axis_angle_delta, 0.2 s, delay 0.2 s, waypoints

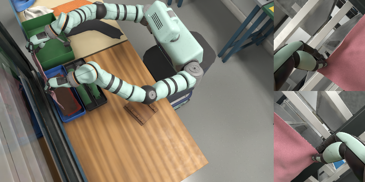R 822 -169 1102, 55 0 -84, 84 0 55, 0, tips 13 33 105, 18 42 105, 4 42 105. L 825 46 1102, 57 -10 -82, -80 15 -58, 0, tips 17 -37 104, 20 -44 106, 4 -38 104. Base. Camera 741 506 1938, -27 -31 -91, -87 49 8

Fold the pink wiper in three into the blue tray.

right position: -0.3 0.0 -0.2; thumb: 0.3 2.5 -1.1; index: -0.2 -1.5 -0.7; middle: 0.0 -0.9 -0.4
left position: 0.1 0.1 -0.1; rotation: -0.42 0.19 -0.89 0.7; thumb: -0.2 -2.1 -1.0; index: -0.3 1.5 -0.7; middle: 0.0 0.3 -0.2
base: 0.0 -0.1 0.0
